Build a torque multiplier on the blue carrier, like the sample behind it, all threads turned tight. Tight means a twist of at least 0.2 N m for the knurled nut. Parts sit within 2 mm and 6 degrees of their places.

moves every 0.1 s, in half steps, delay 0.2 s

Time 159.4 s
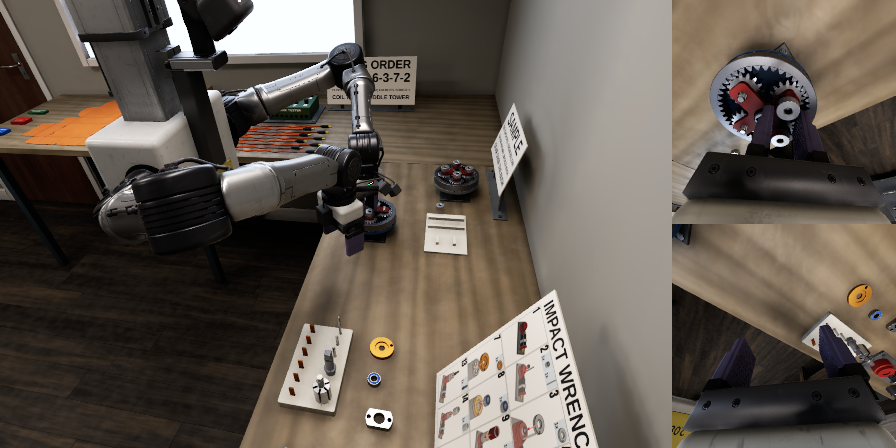C538 R494640416500600501555501417079e449570352 L508662474500600500416500445026e501588551

L526500458
L520500479
L504500511
L489500537
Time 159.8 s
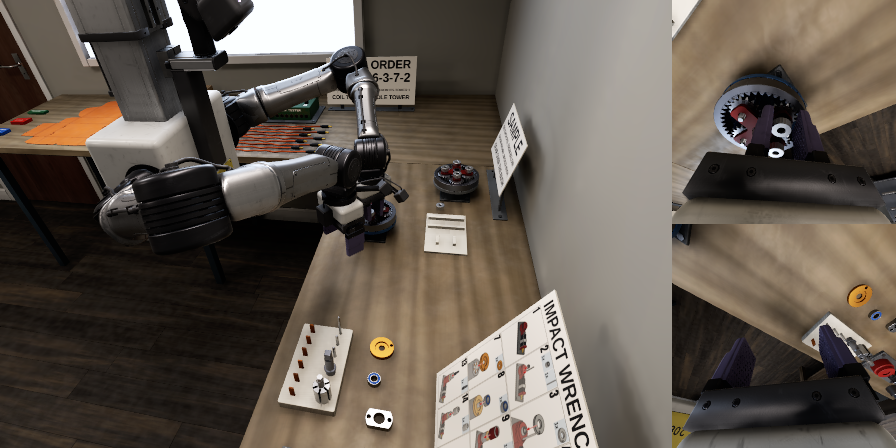C538 R494640416500600501555501417079e449570352 L512662467500600501416500445026e503589543

L475500548
L471500545e487492540
L481500519e494492513
L494500490e502494487
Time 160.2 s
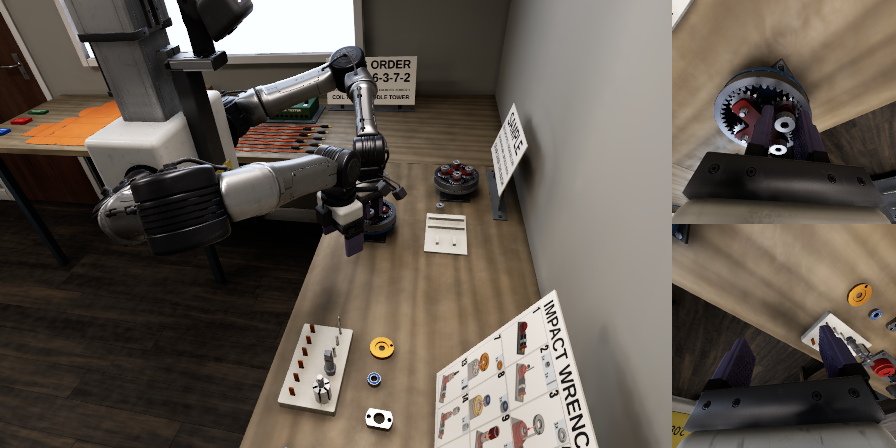C538 R494640416500600501555501417079e449570352 L510662471500600500416499446027e502590548

L513498464
L527498451
L526500458
L520500479
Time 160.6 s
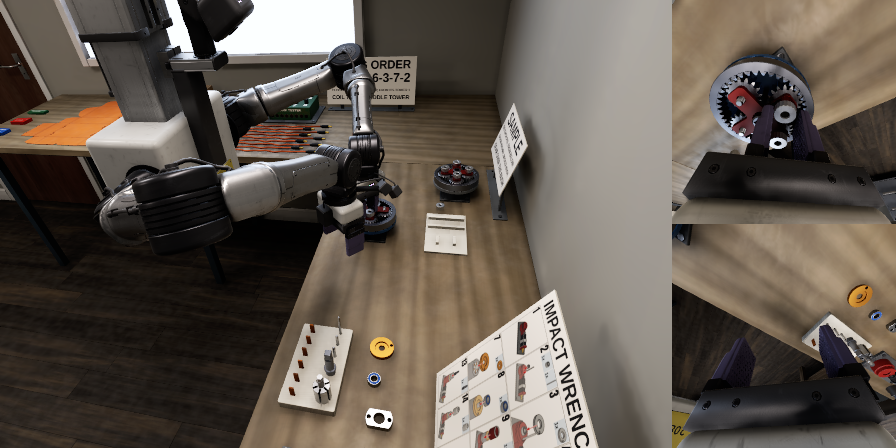C538 R494640416500600501555501417079e449570352 L509662471500600500416500445027e502588548

L504500511
L489500537
L475500548
L471500545
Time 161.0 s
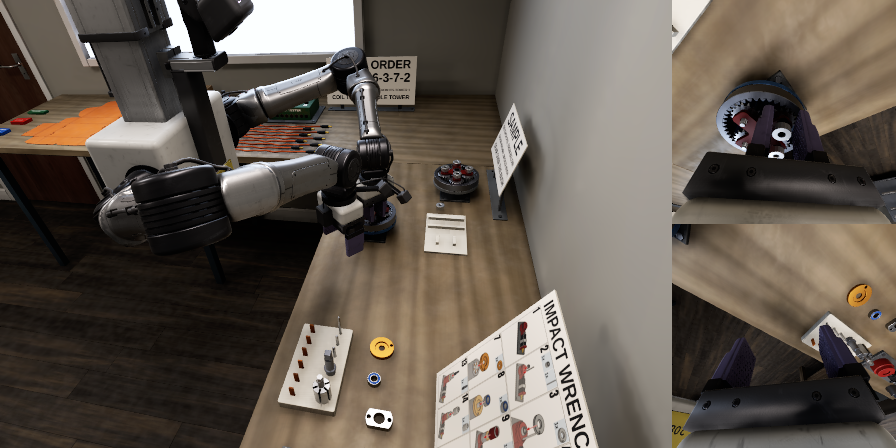C538 R494640416500600500555501417079e449570352 L513662466500600500416500446026e503590544

L478500522
L493500492e502492487
L509500476
L520498474500502500487
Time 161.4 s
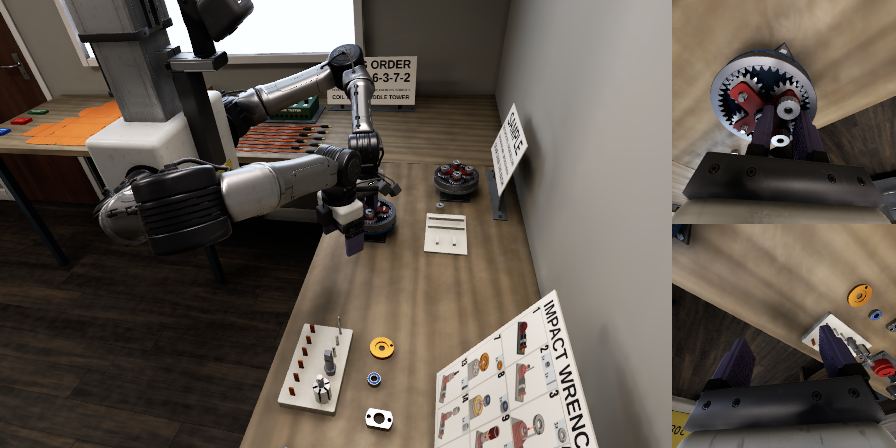C538 R494640416500600501555501417079e449570352 L508662474500600500416500445026e501589551

L514500485500504500500
L506500494500506500500
L500500500500506500500
L500500500
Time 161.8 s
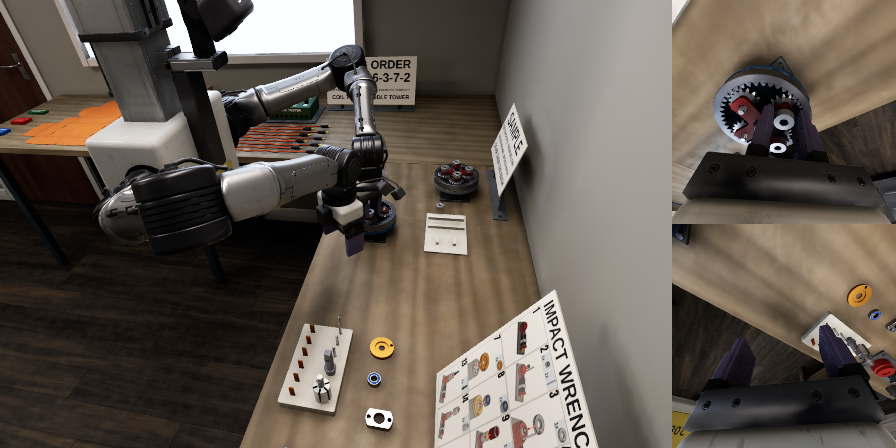C538 R494640416500600501555501417079e449570352 L510662470500600500416500446026e502589547

hold
hold
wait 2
L500500500500550500500
L500500500500600500500e502512503
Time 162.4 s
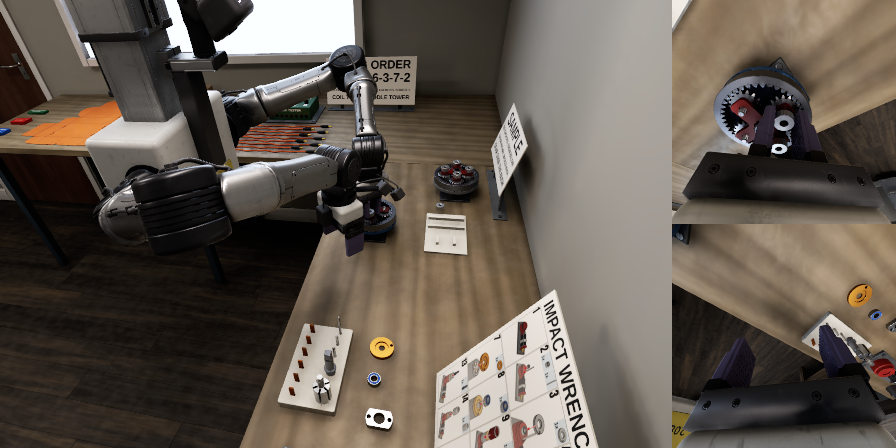C538 R494640416500600501555501417079e449570352 L511662470500600500414500448023e502589547

L500500500500620500500
L500500500500622500500e501508502
L500500500500622500500
L500500500500622500500
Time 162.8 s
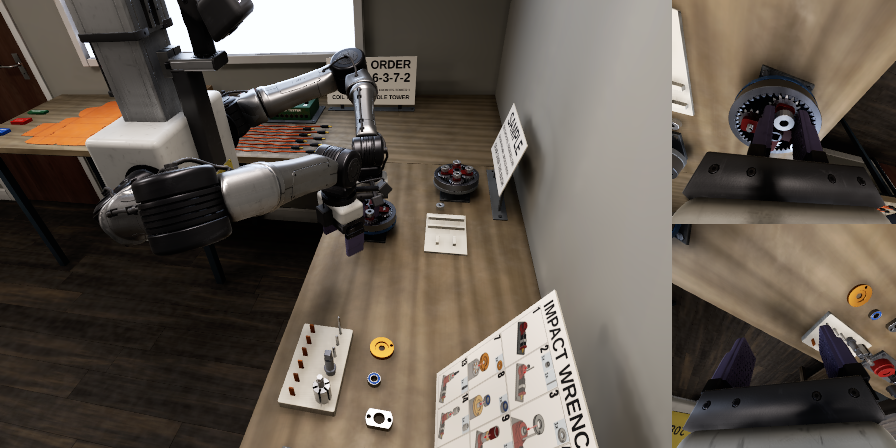C538 R494640416500600501555501417079e449570352 L511662470500600500401500513024e502591547

L500500500500624500500e501510506
L500500500500624500500
L500500500500622500500e501506502
L500500500500614500500
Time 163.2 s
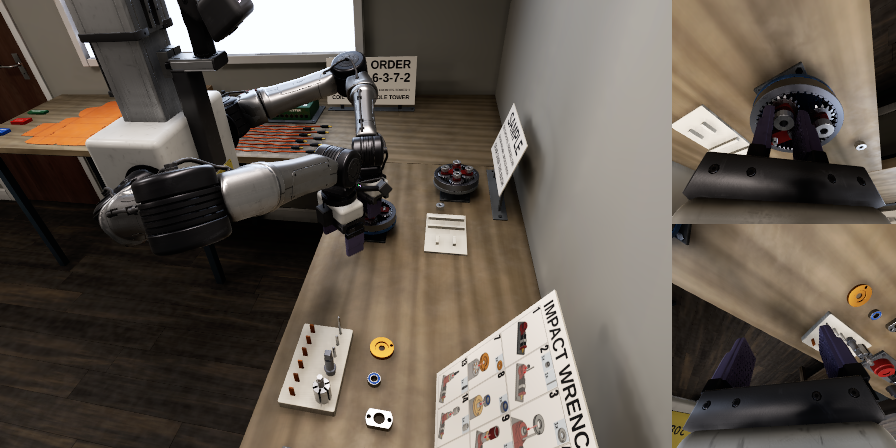C538 R494640416500600501555501417079e449570352 L511662470500600500448500585024e503593548

L500500500500574500500
L500500500500530500500
hold
hold
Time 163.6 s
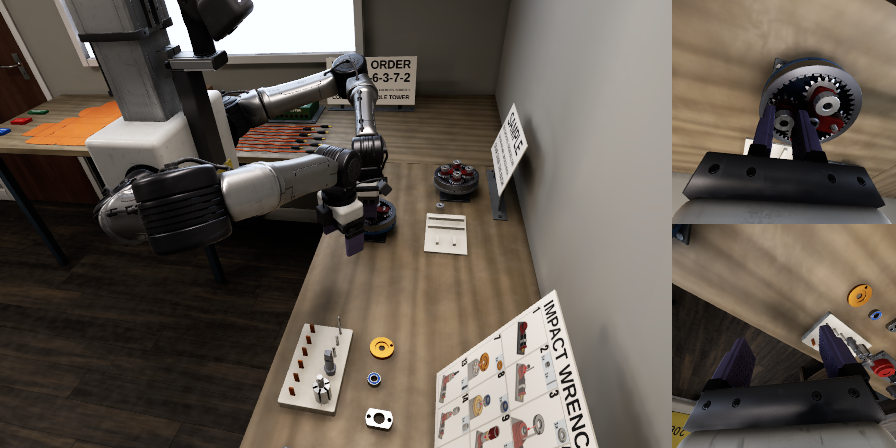C538 R494640416500600501555501417079e449570352 L511662470500600500510500599023e503595549

L500500500500500500510
L500500500500500500506
hold
hold
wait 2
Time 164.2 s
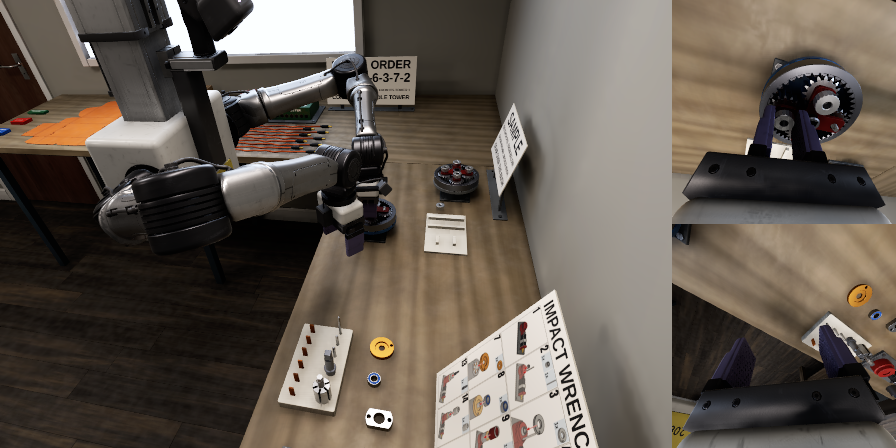C538 R494640416500600501555501417079e449570352 L511662470500600500511500599028e503595549

hold
L500490504500498500500
L498480513500490500500
L492474537500468500500
L487472564500444500504e474476562
L486474585500426500500e464476580
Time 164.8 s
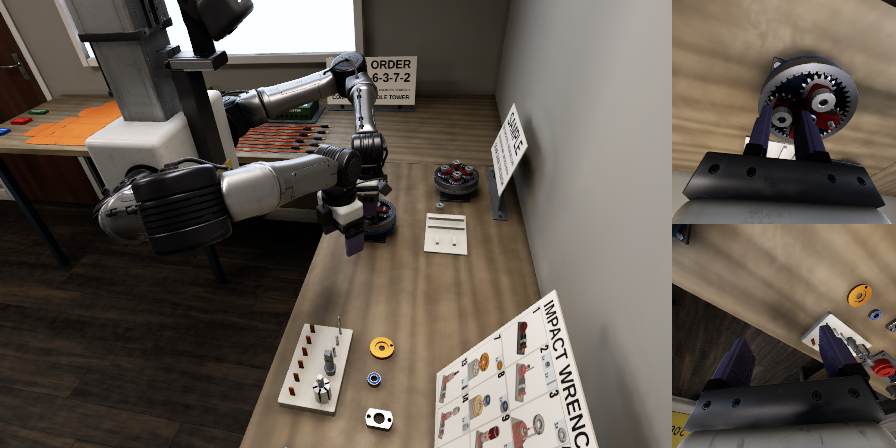C538 R494640416500600501555501417079e449570352 L510660471500600500508500600029e502594550

L484480594501418502500e458484589
L482490595501416502500e453494589
L482496595501418502500
L482500595500418500500
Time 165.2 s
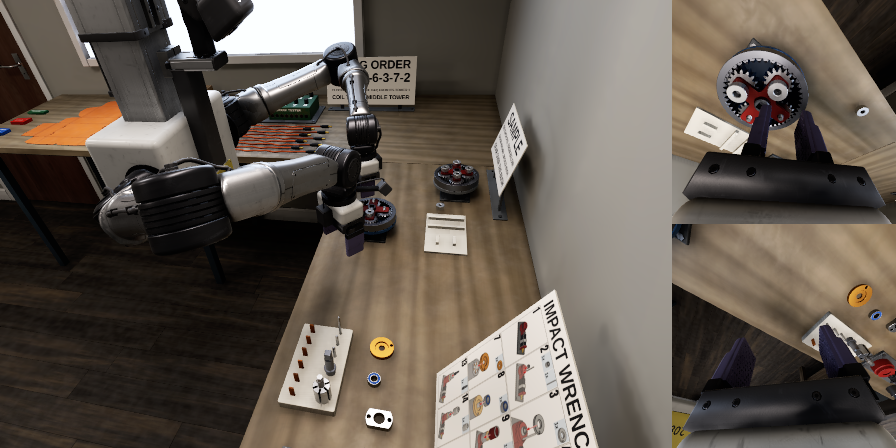C538 R494640416500600501555501417079e449570352 L508654488500600500459500591033e495590566

L482506595500416500500
L483526592501418502500e440522575
L484546586501422502500
L484562582502426499500
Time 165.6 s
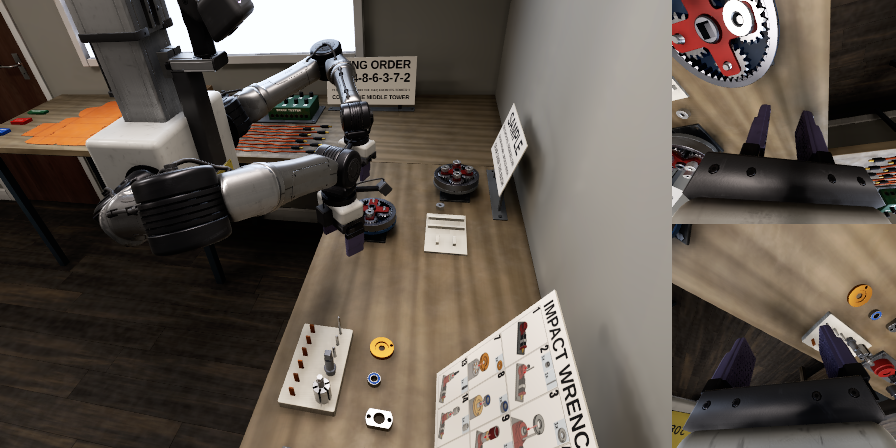C538 R494640416500600501555501417079e449570352 L504654508500600500414500551033e483592586

L485566576502432499500
L490554553500452500500
L494538529501474502500
L500520512
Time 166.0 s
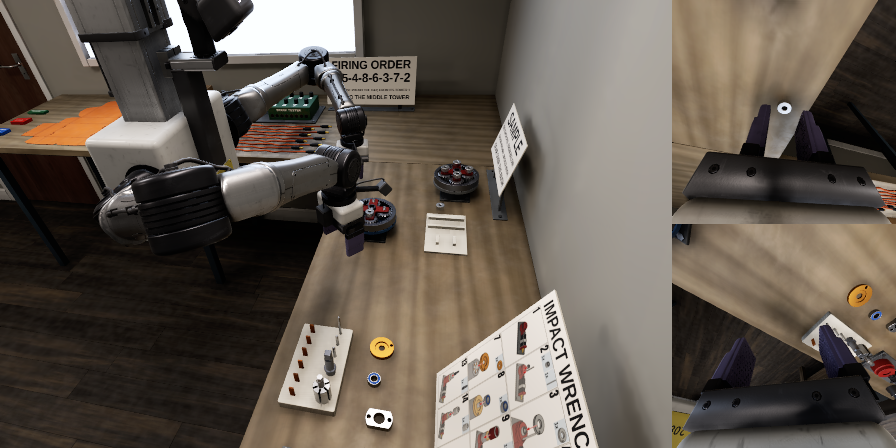C538 R494640416500600501555501417079e449570352 L501664524500600500400500504033e471601599

L502508503500498500500
L500500500
hold
hold
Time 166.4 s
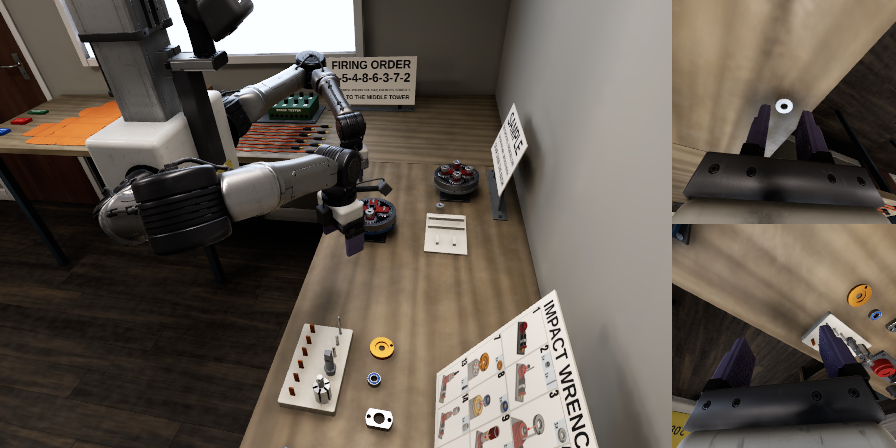C538 R494640416500600501555501417079e449570352 L500672530499600500401499487033e468604602

hold
L500512500
L500524500
L500534500499498498500
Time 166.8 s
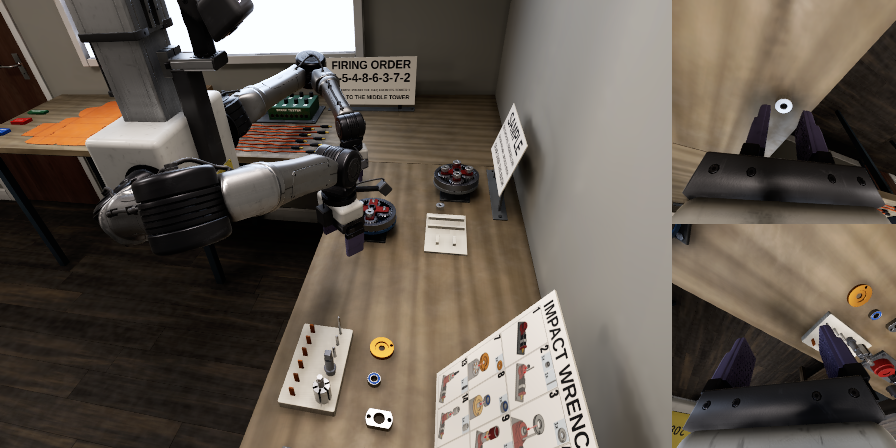C538 R494640416500600501555501417079e449570352 L500672530500600500401500487033e468604602

L500536500
L500528500
L502516499e508498493
hold
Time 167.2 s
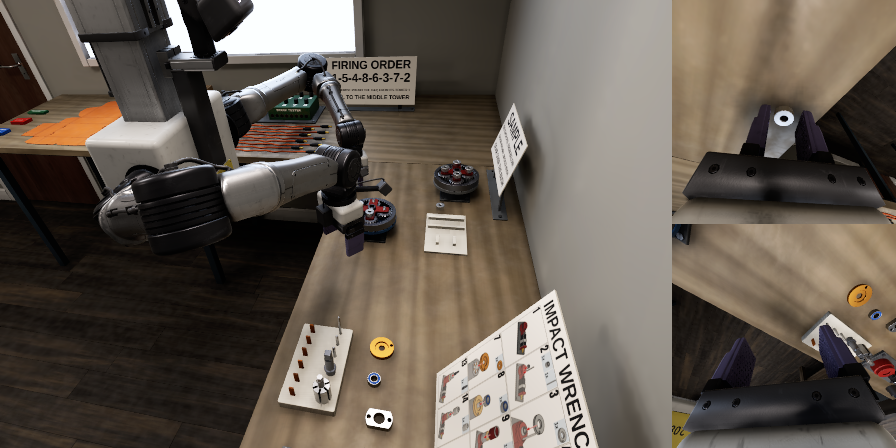C538 R494640416500600501555501417079e449570352 L500679530500600500401500486033e469606601

L500502500
hold
L500500500500500500480
L500500500
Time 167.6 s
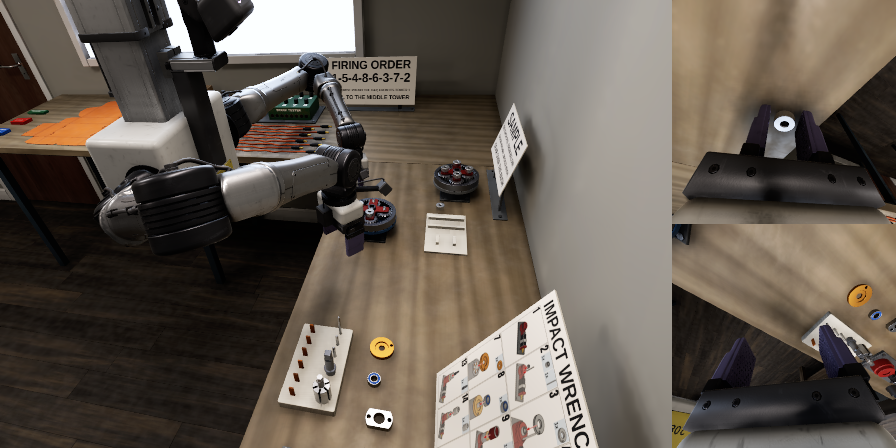C538 R494640416500600501555501417079e449570352 L500680529500600500401500486033e470606600

hold
hold
hold
hold
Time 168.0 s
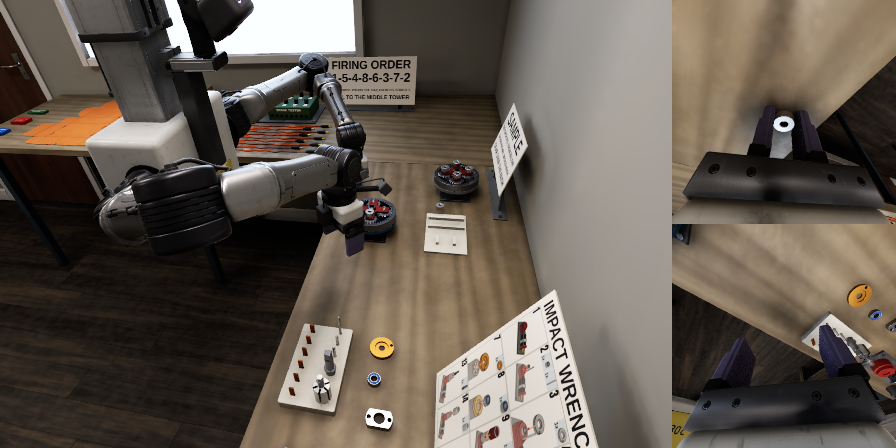C538 R494640416500600501555501417079e449570352 L500680529500600500401500486024e470606600

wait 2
L500488500
L501472495500496500500
L508446479500478500500
L517426459500456500500
L525416441500436500500
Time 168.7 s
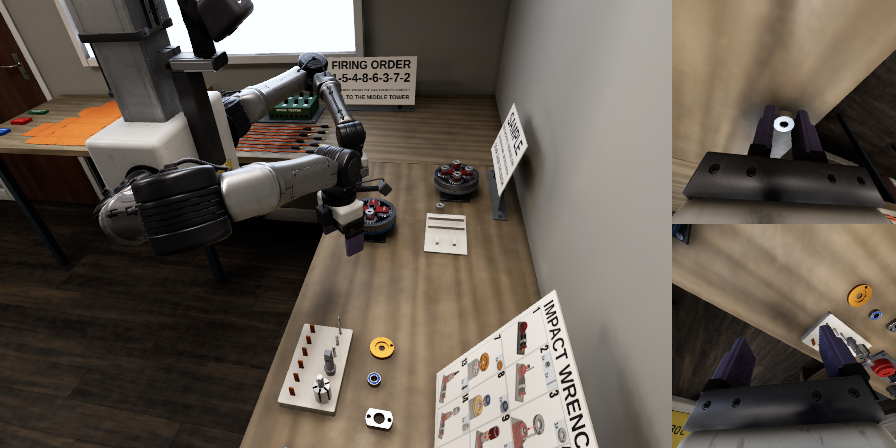C538 R494640416500600501555501417079e449570352 L500677529500600500401500485024e470605601

L529416429500422500500e552448443
L532434420501414502500e557448435
L533458419500412500500e558460426
L532482418500410500500e555472425
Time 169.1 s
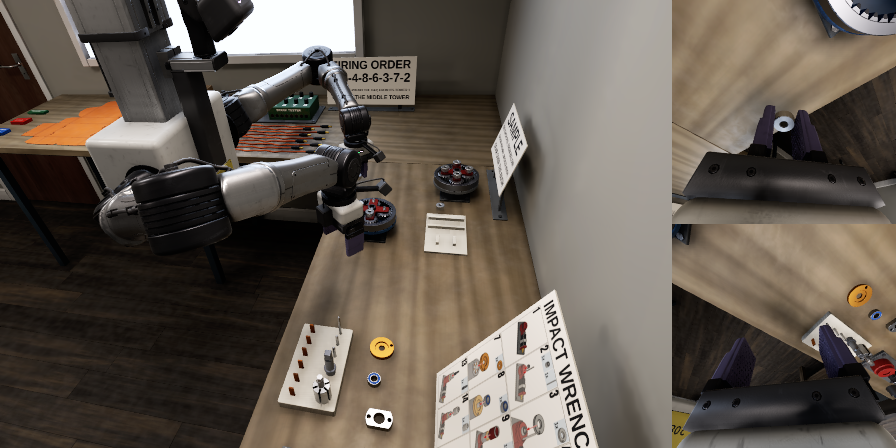C538 R494640416500600501555501417079e449570352 L505661518501600500417501444024e477597593

L533494415497406499500e552476420
L533500415499406498500
L534500417500406500500
L534502417500408500500
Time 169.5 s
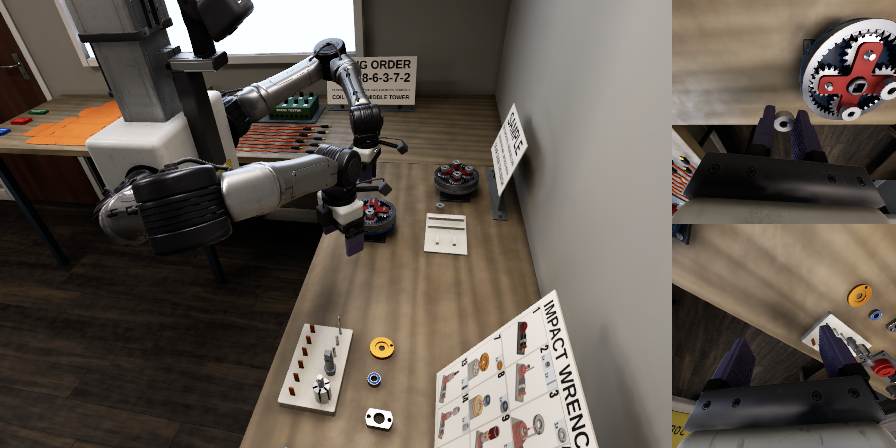C538 R494640416500600500555501417079e449570352 L512655500500600500469500405024e489589576

L533502419499412498500e533492419
L526504438499430498500e522490436
L516506460500454500500
L509506483500478500500
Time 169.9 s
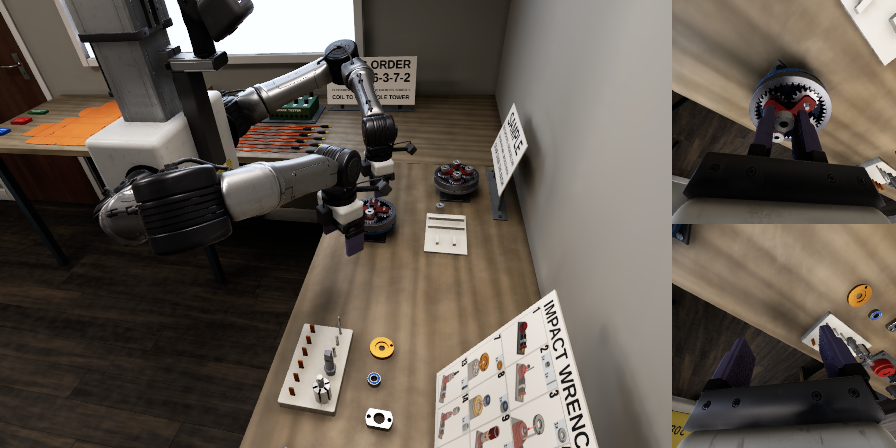C538 R494640416500600500555501417079e449570352 L519655482500600501536501407024e498587558

L501504495
L500502500
hold
hold
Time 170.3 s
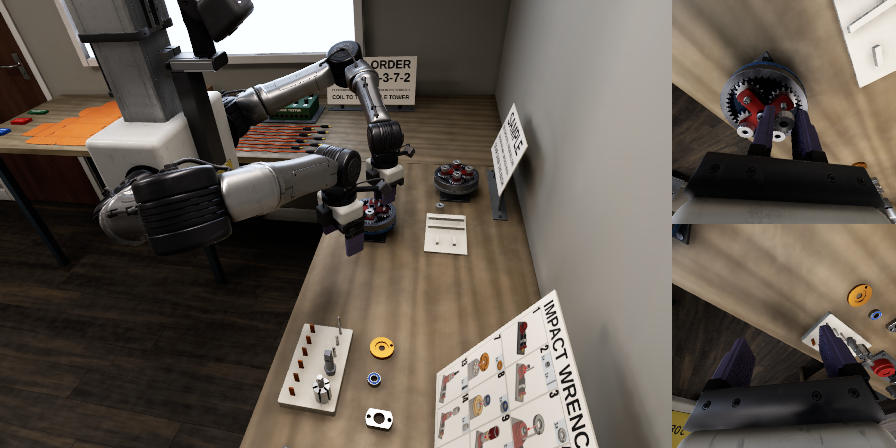C538 R494640416500600501555501417079e449570352 L521656477500600501555501416024e500587552

L501506502
L501512502497500499500
L500516500
L498518501
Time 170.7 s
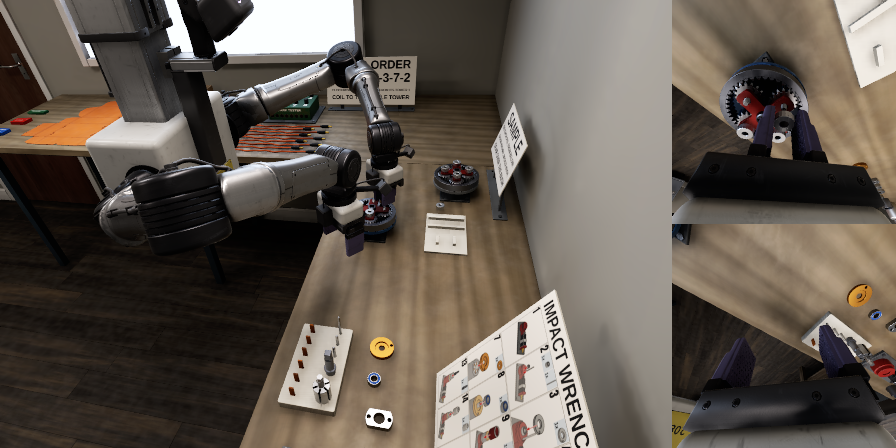C538 R494640416500600501555501417079e449570352 L521657477500600501554501416024e500587552

L500516500
L500510500500506500500
L500504500500542500500
L500502500500582500500e501506502
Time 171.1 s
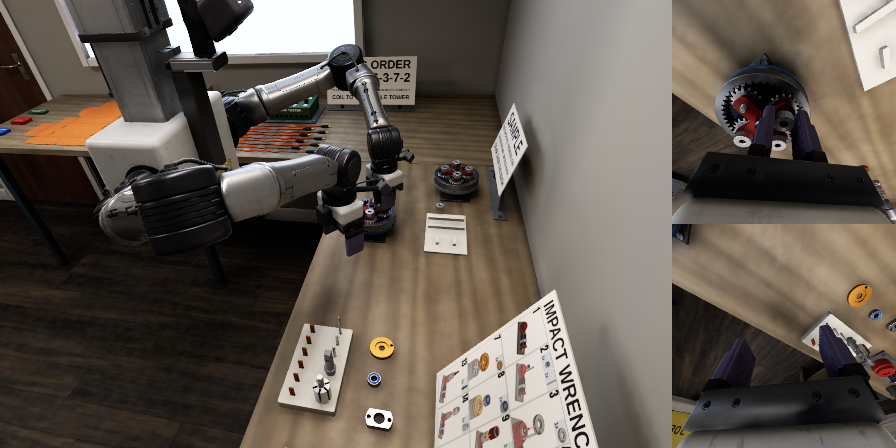C538 R494640416500600501555501417079e449570352 L521661477500600500554500416024e501590552

L500502500500604500500
L500502500500608500500
L500502500500606500500e502512503
L500502500500606500500
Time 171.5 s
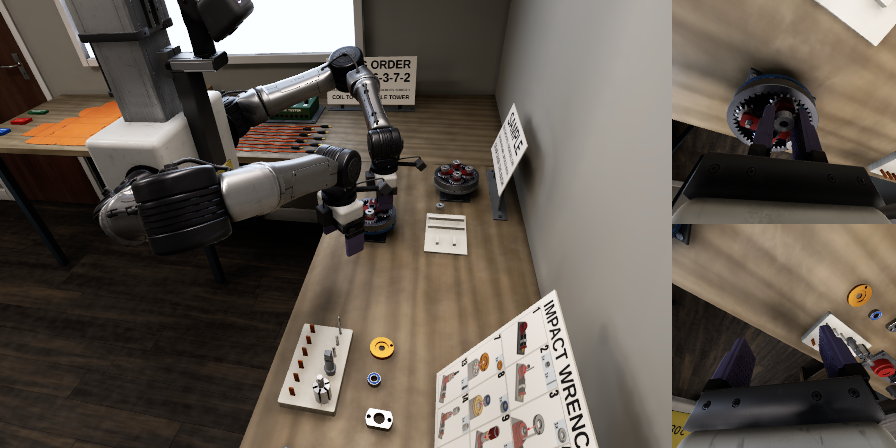C538 R494640416500600501555501417079e449570352 L521661477500600500497500400024e501591553

L500502500500606500500e501508502
L498502501500600500500
L499498503500564500500
L501496502
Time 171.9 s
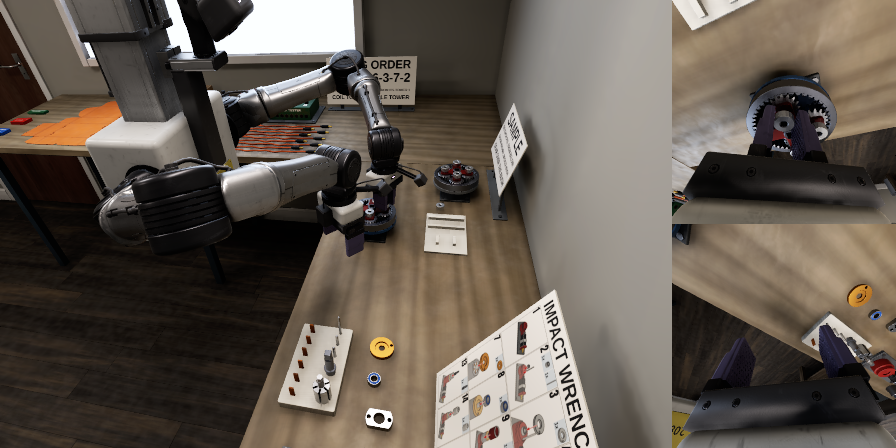C538 R494640416500600501555501417079e449570352 L521661477500600500428500430024e501593553

L501494502
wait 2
L501496502
L501498502500500500510
L501500502500500500503
hold
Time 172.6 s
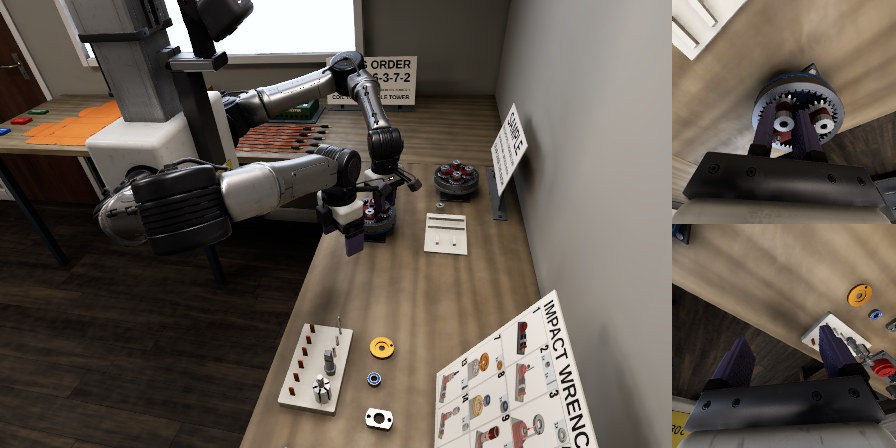C538 R494640416500600501555501417079e449570352 L521661477500600500416500446024e501594553

L505504504
L506508510
L492506521
L478504534
L481502519
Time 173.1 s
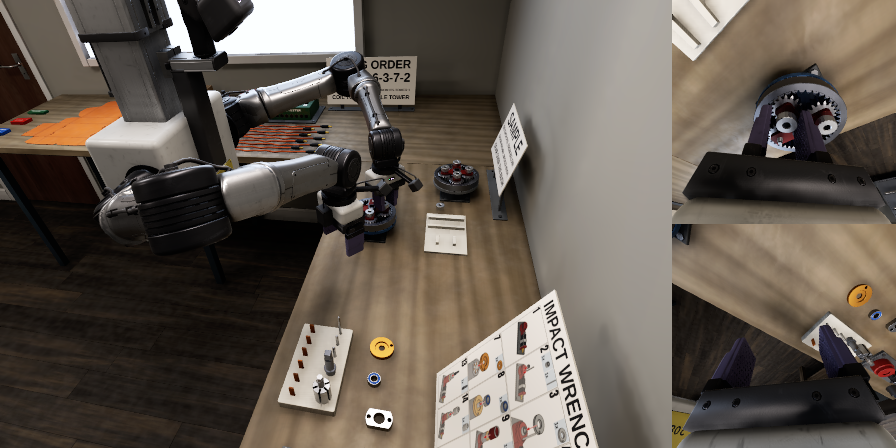C538 R494640416500600501555501417079e449570352 L521661477499600500416499446028e501595554

L494500490e503492489
L512500462
L527500451
L526500458
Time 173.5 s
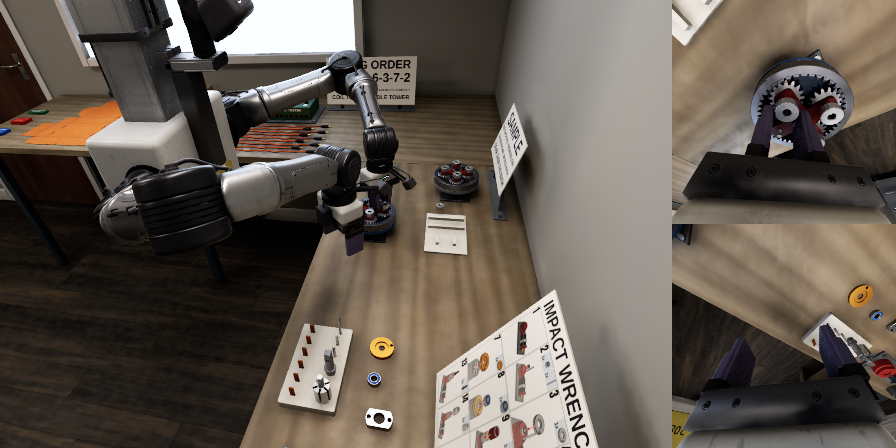C538 R494640416500600501555501417079e449570352 L518662480500600500416500445027e500595557

L521500480
L504500511
L488500538
L475500548
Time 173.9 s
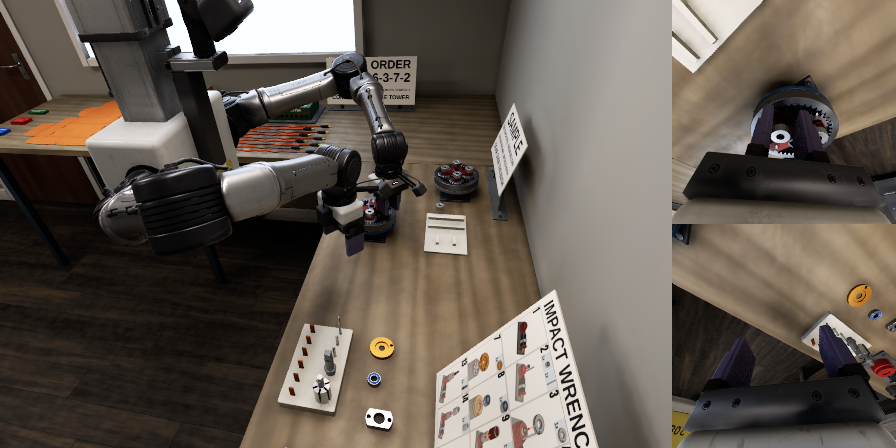C538 R494640416500600500555501417079e449570352 L524662473499600500416500446027e503595549

L471500545
L481498519
L494498490e503492489
L512500462e512496462
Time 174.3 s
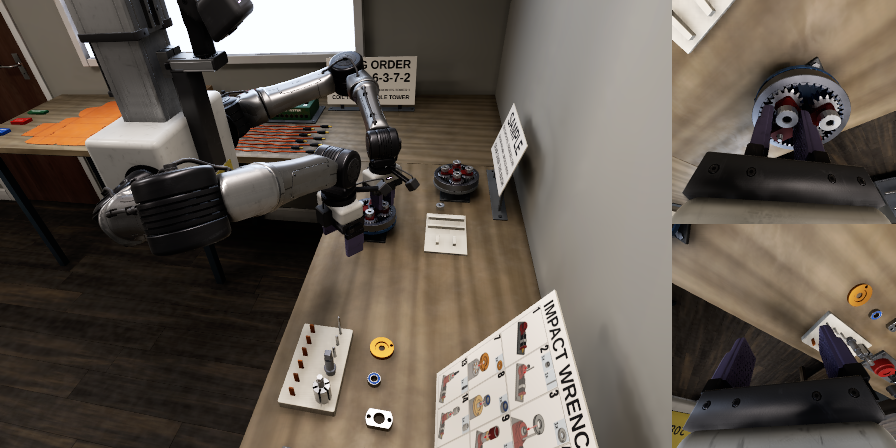C538 R494640416500600501555501417079e449570352 L519662480500600500416499446027e500595557

L527500451e515500451
L527500460e511500461
L521500480e506504483
L504500511e497500511
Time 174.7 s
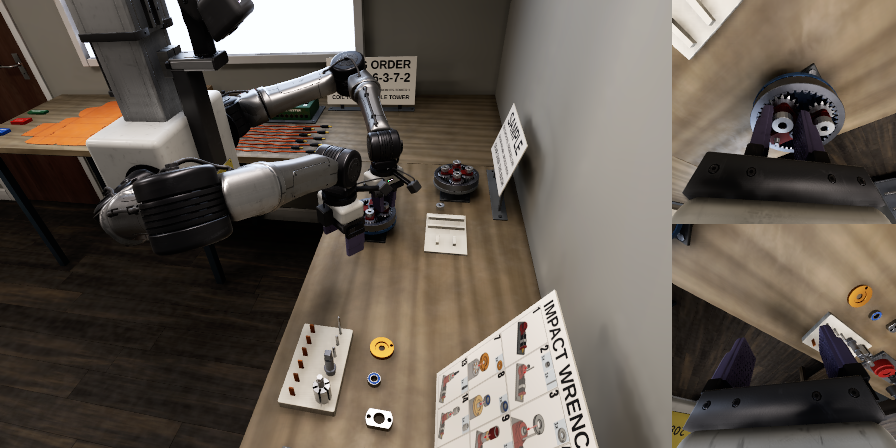C538 R494640416500600501555501417079e449570352 L521662475500600500416500445027e502595551

L488500538
L473500549
L471500545
L482500520
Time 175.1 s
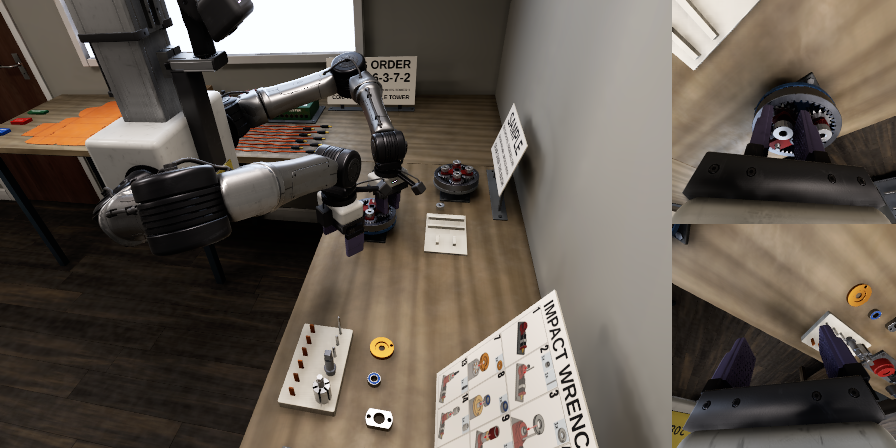C538 R494640415500600500555501417079e449570352 L522662475499600500416499446028e502595552

L494500490
L512500462
L527500451
L527500460
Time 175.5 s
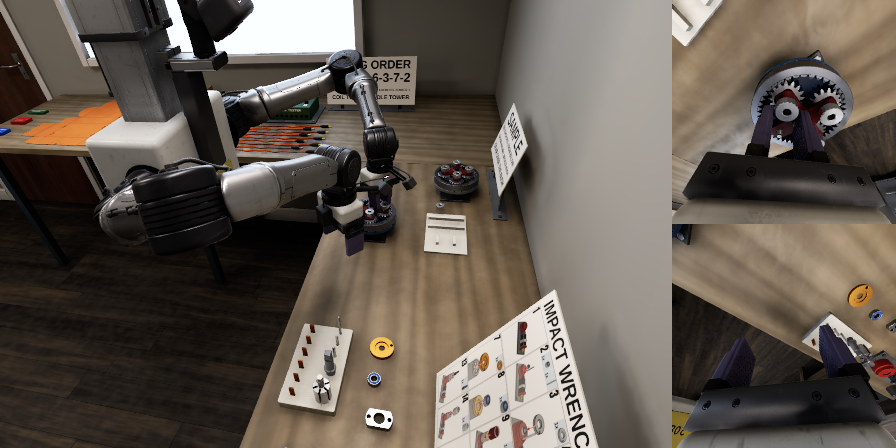C538 R494640416500600501555501417079e449570352 L518662480500600500416500445027e500594556

L521500480
L504500511
L488500538
L474500550e483492550
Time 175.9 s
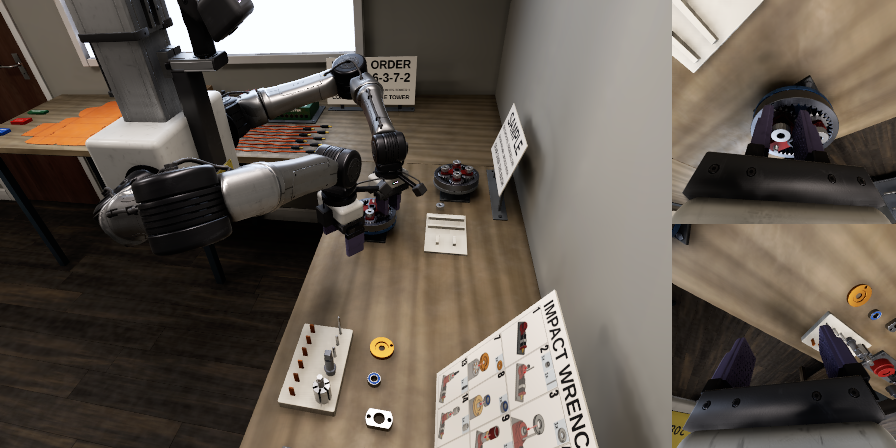C538 R494640416500600500555501417079e449570352 L524662473499600500416500445027e503595549

L471500545e484490543
L481500519
L494498490
L512500462
